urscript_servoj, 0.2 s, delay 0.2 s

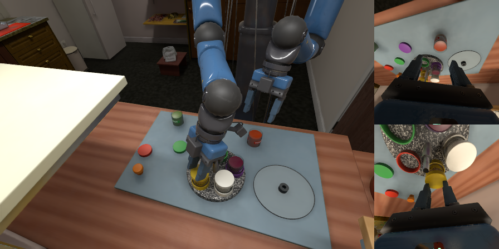R joints -18 37 61 -17 -88 58, 677 -85 102, 26 -22 -94, 65 76 0, 31. L joints -23 2 121 0 -104 0, 460 53 144, 32 -14 -94, 39 92 0, 68. Torso joints 785. Base. Camera 920 16 553, -64 -29 -72, -31 94 -10
servoj([-0.3224, 0.6500, 1.0653, -0.2989, -1.5337, 1.0177]) # right
rq_move(170) # right
servoj([-0.4046, 0.0419, 2.1175, 0.0004, -1.8095, 0.0014]) # left
rq_move(70) # left
set_torso([0.785])
set_base([0.000, 0.000, 0.0000])

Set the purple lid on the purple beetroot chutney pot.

servoj([-0.3192, 0.6767, 0.9317, -0.2979, -1.4365, 1.0444]) # right
servoj([-0.4047, 0.0400, 2.1149, 0.0003, -1.8053, 0.0014]) # left
set_base([0.000, 0.000, -0.0002])
